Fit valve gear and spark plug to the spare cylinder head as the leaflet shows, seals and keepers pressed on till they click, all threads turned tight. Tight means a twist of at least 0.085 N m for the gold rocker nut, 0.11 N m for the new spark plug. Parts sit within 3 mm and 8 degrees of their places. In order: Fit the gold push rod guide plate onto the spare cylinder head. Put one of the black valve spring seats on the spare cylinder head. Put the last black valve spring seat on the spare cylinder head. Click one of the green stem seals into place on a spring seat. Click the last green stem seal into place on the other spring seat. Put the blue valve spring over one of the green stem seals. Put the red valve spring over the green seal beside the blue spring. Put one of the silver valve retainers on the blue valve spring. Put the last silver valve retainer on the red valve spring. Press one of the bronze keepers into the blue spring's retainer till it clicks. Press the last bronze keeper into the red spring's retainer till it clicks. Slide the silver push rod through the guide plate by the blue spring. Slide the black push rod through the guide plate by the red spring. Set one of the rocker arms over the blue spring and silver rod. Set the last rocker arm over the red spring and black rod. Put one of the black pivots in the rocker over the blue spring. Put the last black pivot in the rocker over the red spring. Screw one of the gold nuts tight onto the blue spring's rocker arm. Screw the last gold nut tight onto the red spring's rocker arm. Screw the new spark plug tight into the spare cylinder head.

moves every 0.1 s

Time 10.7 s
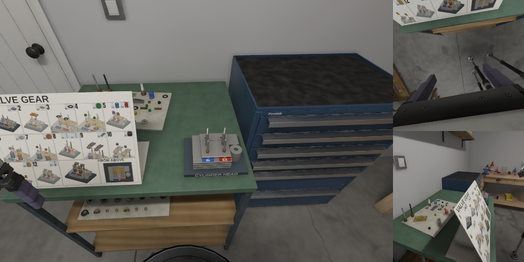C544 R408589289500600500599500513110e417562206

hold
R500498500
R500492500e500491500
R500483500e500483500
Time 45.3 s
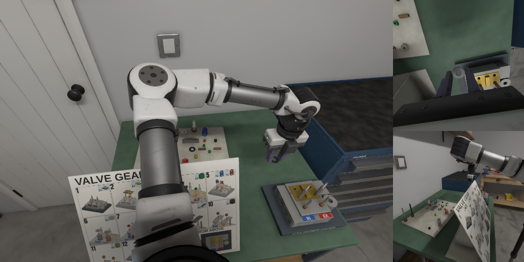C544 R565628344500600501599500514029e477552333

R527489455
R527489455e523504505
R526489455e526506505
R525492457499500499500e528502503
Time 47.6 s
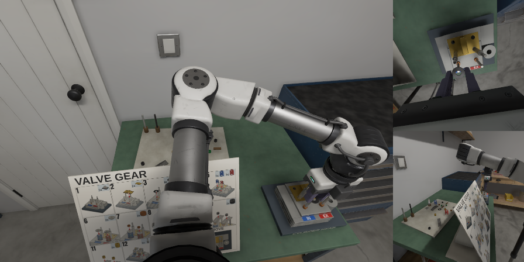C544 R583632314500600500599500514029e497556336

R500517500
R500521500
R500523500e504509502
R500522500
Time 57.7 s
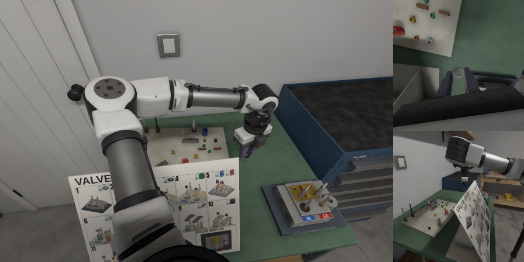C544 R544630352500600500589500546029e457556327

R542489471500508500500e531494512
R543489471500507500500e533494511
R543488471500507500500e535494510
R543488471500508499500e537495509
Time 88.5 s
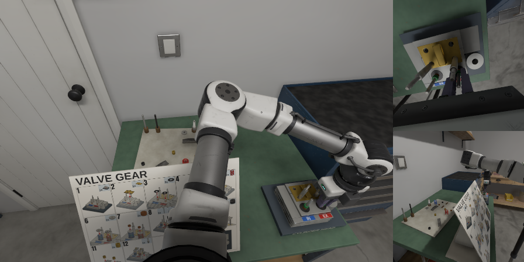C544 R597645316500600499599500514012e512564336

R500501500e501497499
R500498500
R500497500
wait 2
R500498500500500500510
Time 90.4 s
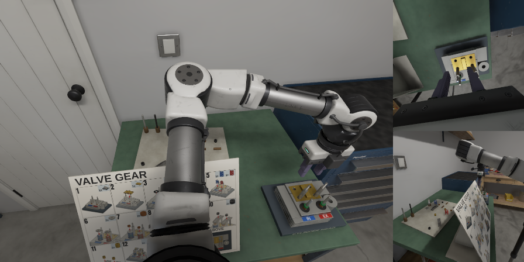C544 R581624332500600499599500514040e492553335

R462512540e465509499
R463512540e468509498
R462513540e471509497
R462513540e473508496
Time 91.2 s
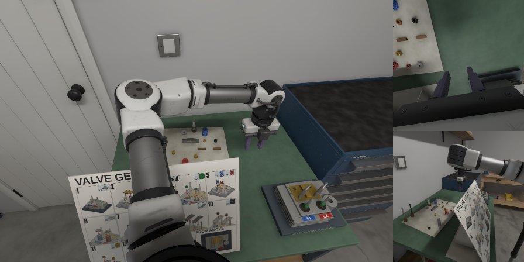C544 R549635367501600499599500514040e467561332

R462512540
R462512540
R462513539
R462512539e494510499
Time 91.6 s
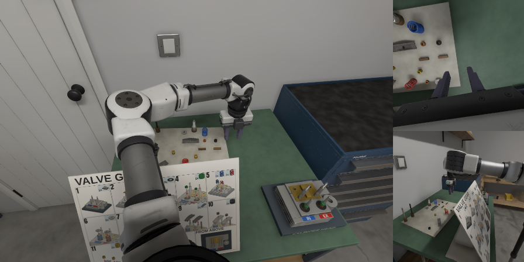C544 R532640384501600499599500514040e461567331

R463512539501500501500e498508500
R463512539e500511501
R465512537e502514502
R468511534e505513503
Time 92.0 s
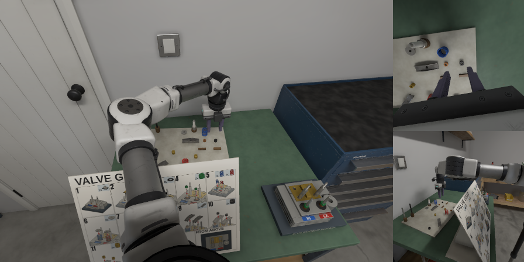C544 R516646401500600499599500514040e461572332

R477507526e506508502
R485504516e505504502
R492502508
R497501504
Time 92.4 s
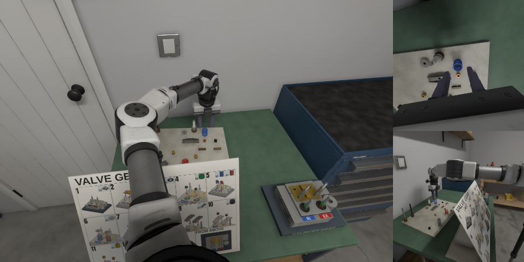C544 R509648409500600500599500514040e463575333

hold
hold
R500500500
hold
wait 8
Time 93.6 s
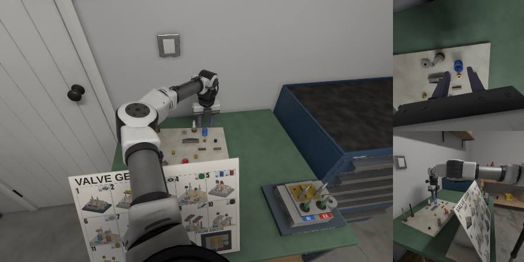C544 R509648409500600500599500514040e464575333

R500509500500500500497
R500518500
R500522501
R500518501
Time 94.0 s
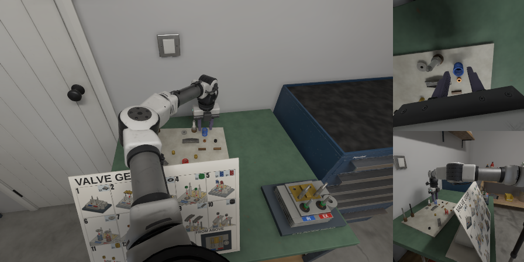C544 R509655409500600500599500514040e464579333

R500511500
R500503500501500500497
hold
R500500500500500500497
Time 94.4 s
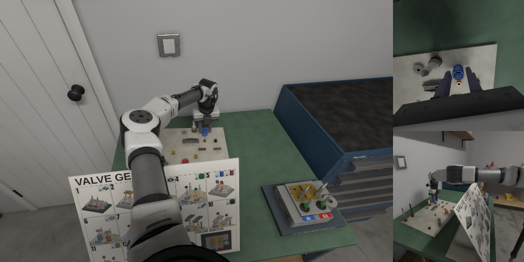C544 R509657409500600500599500513034e464580333

R500500500
R500500500500500500497
hold
R500500500500500500497
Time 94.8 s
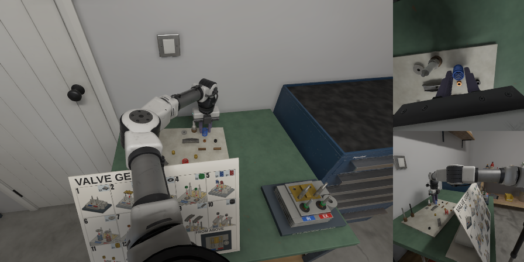C544 R509657409500600500599500513028e464580333

hold
R500500500500500500497
hold
R500500500500500500497
R500500500500500500497
R500500500500500500497
hold
R500500500500500500497
R500498500
R500491500
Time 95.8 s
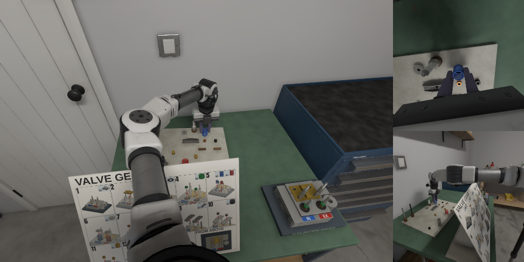C544 R509657409500600500599500513025e464580333

R501482499
R503470496e496481498
R508463490e494474496
R517468478e491477495
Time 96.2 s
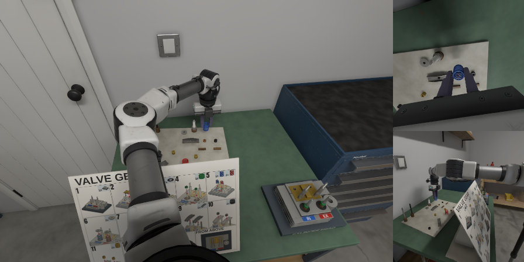C544 R510645407500600501599500513025e462572332

R526479467e489484494
R531486461e491485494
R531489459e494485495
R532489459e498487497
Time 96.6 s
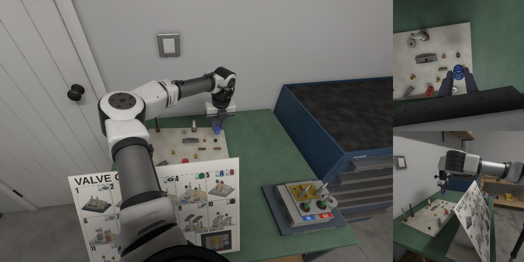C544 R522638392499600501599500513025e458565330

R532488460499500499500e500488498
R532489460e501488498
R532489459e505489500
R533488459e508489501
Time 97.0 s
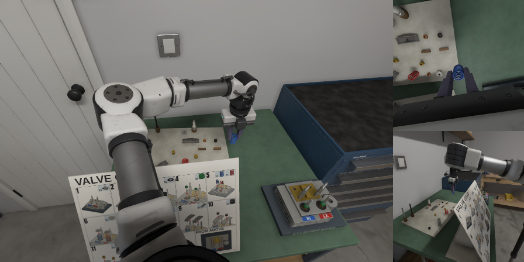C544 R536633374500600500599500514025e459560329

R533488459e511489502
R532489459e514489503
R532489460e515489503
R532488460e518490504
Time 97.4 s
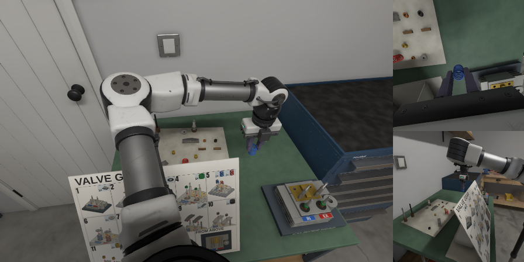C544 R550628356500600500599500514025e465555330

R532488459e520490504
R532488459e523490504
R532488460e525490504
R532489460e526500507
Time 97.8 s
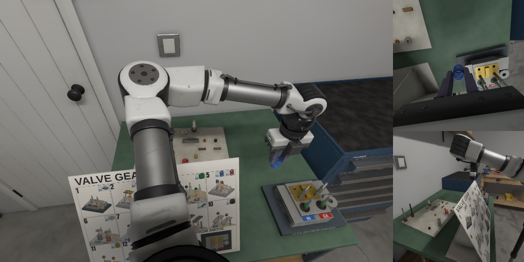C544 R563623339500600500599500514025e475550332

R532489459e528507508
R531489459
R531490460
R527501466
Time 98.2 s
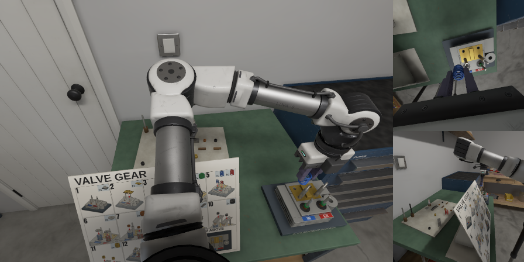C544 R577617321500600500599500514025e488551334

R521514474
R511518486
R504515495
R500510500
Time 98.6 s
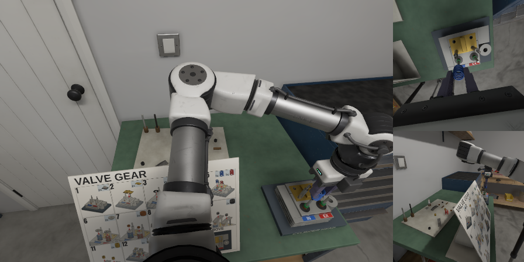C544 R583624314500600500599500513025e496553335

R500505500e500499500
R500502500
hold
hold
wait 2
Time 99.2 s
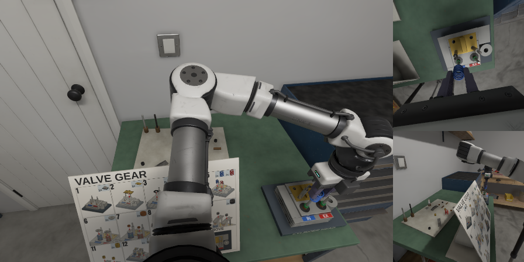C544 R583625314500600500599500513025e496553335

hold
hold
R500506501
R499513501
R500520500
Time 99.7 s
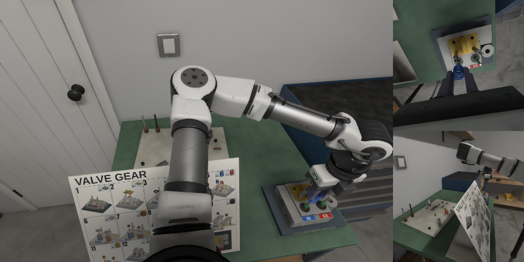C544 R582629314500600500599500513025e496555335

R500524500
R500523500
R500519500e502508502
R500514500e502504501
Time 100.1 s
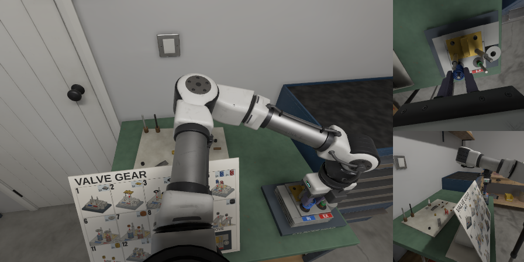C544 R582638314500600500599500513025e498560337

R500510500
R500506500
R500503500
R500501500
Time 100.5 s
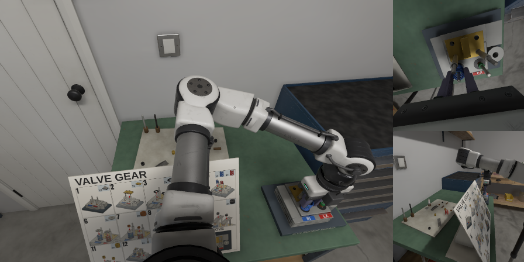C544 R583641314500600500599500513025e498561337

hold
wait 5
R500502500
R500503499501500499500
hold
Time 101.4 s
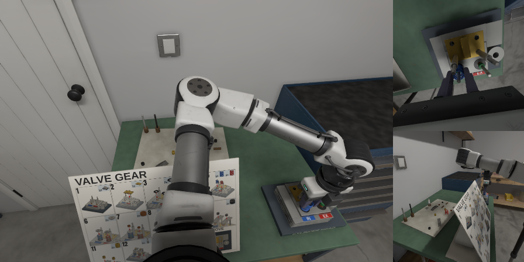C544 R583641314501600501599499513025e498562337

R500501500500500500509
R501501500500500500500
hold
hold
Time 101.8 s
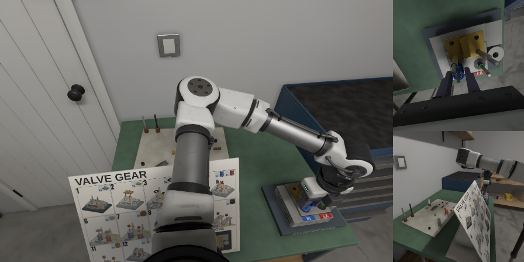C544 R583642314501600501599499514034e498562337

hold
hold
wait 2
R500491500
R499480500
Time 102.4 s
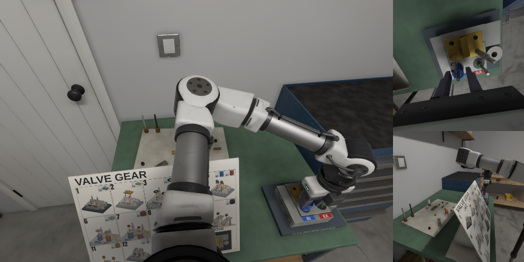C544 R583639314501600501599499514034e498561337

R499468500e496483496
R500458500e496477494
R500451500e495475493
R498449501500500501506e493480494
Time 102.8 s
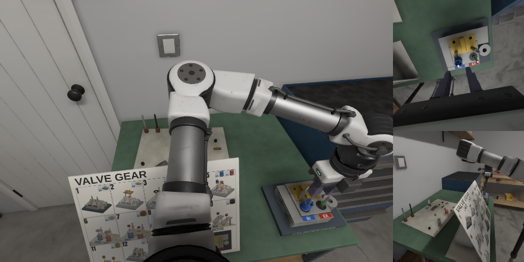C544 R582620314501600501599499513034e495552335

R489453505e486495498
R478461511e475501499
R465480518e462502497
R457498523e454505495
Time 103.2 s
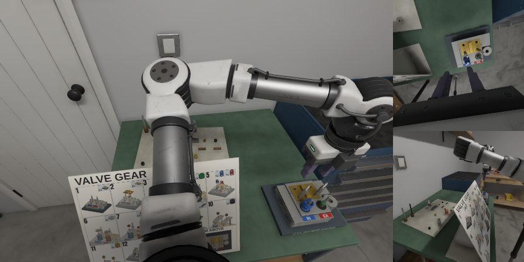C544 R571607320500600501599500514040e485550333

R454509524e451509493
R455512524
R455513524
R454513524
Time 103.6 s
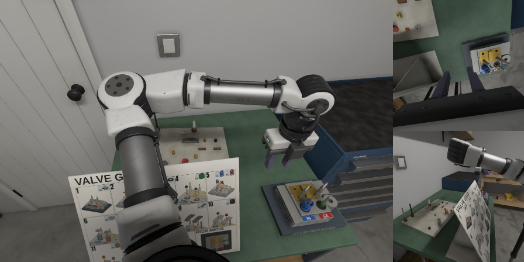C544 R554611329500600501599499513040e464555330

R454514524
R455514524e459511481
R455514524e462509479
R454513524e465510478
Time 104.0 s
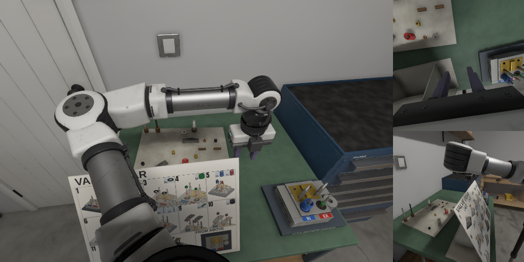C544 R532618341501600501599499513040e446561322

R454513524e468512478
R455513524e473511479
R455513524499500501500e475509479
R454513524
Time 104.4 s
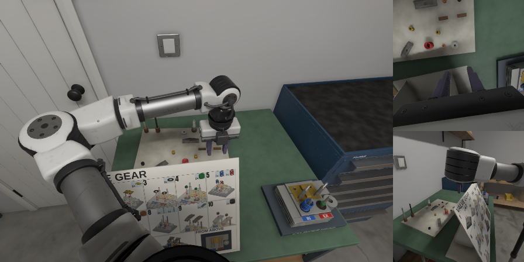C544 R512624351500600500599500513040e433566312

R454513523
R455514523
R457517523e484511483
R460522521e488509486
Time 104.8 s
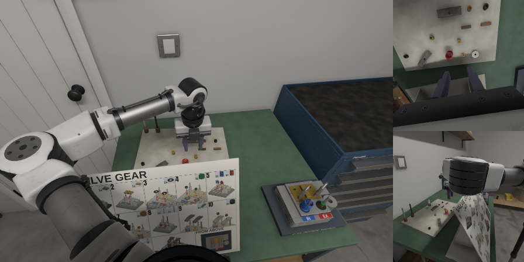C544 R496630360500600500599500513040e425572304

R472531515
R484537508
R494531503
R498520501
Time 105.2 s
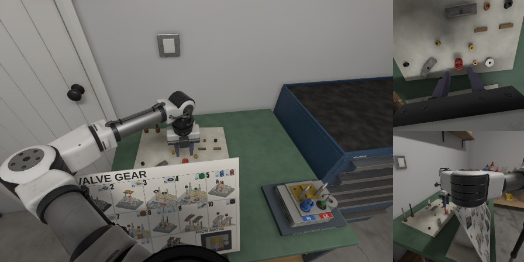C544 R487643364500600500599500513040e423578302

R500510500
R500505500
R501502500
hold
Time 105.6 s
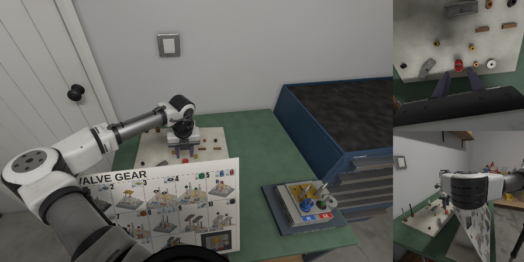C544 R487646364500600500599500513040e423580302

hold
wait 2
Re502477502
Re504463503
Re505463502
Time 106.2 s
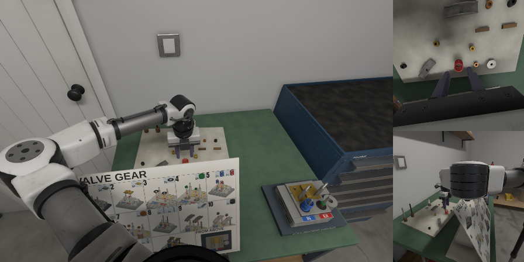C544 R487646364500600500599500513040e424572303

Re506468502
Re506476502
hold
hold
